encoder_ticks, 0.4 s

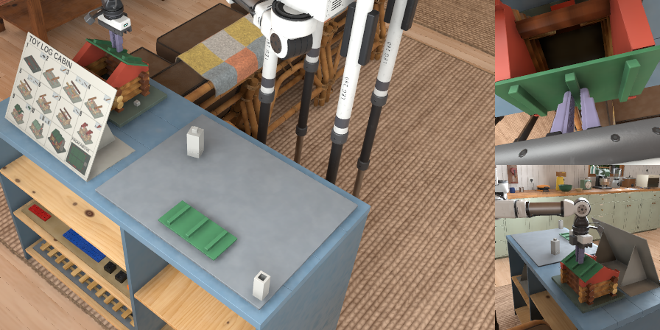R joints 109 95 -88 82 -85 92 -28, 457 -545 165, 0 1 -100, 0 -100 -1, 11. Torso joints 652. Base. Camera 1571 875 1360, -57 -43 -70, -64 77 5
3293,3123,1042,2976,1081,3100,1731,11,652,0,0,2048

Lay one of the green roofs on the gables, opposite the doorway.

3292,3123,1042,2974,1081,3100,1730,24,652,0,0,2048
